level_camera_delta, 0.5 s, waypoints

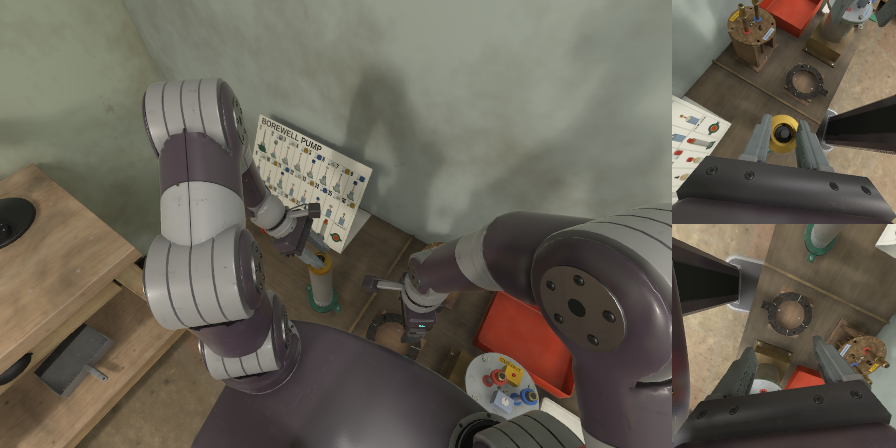R 147 643 200, 0 100 0, 3 0 100, 78. L -38 653 349, 57 81 -14, -24 0 -97, 35. Base. Head 24 56. Camera 936, 0 83 56, 100 0 0

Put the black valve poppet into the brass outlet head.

R500500500 L488494501500500500501 B500500500
